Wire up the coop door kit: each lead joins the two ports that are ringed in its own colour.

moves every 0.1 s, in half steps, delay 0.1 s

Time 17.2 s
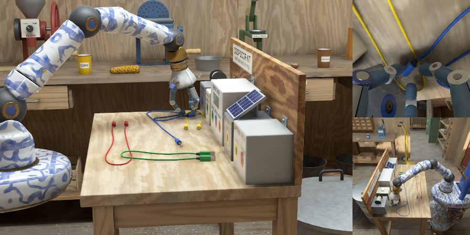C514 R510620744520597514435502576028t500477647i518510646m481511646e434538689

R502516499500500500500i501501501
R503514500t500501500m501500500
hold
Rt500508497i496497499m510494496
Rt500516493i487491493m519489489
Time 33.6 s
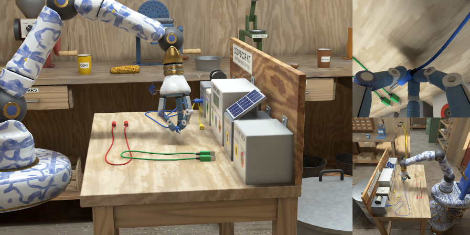C514 R502612662507597477594502535008t500484645i508507642m495507642e421523678

R503474513503496500500
R502476522504480502500
R506482526503460503500
R506490523503448503500
R505494519501442502500t500514493i489491493m509491493
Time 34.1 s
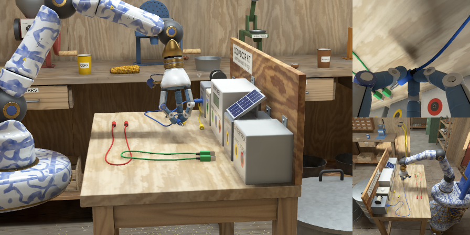C514 R503607667509598480587502549008t500484645i508507642m495507642e419522676

R507498518500440500500t500516492i487490491m511489491
R507500518500440500500t500518491i485489489m513488489
R507500515498440501500t500519490i484488488m514487488
R510502515498440501500
R511504514500440500500m515487488
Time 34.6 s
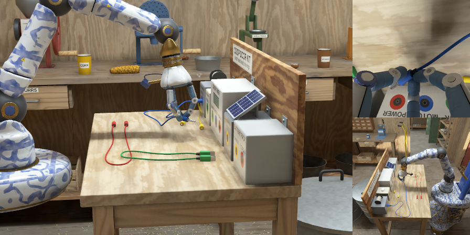C514 R505606672518598489541503591007t500485645i507508642m495508642e417520672

R513506513500440500500
R516506510498442501500
R519508510497444500500
R519510507499452498500
R517510504500460500500e516510497
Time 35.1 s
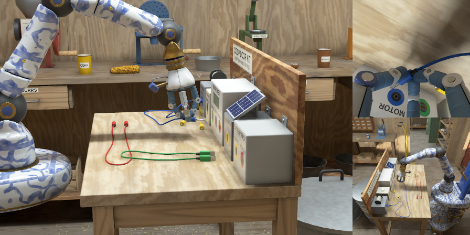C514 R510608676521598498487504599007t500485645i507507642m496508642e421521668

R514508504500474500500t500516492i486489491m512488490
R510506502500484500500t500513494i491491494m508491494
R504504499
Ri490491493
hold
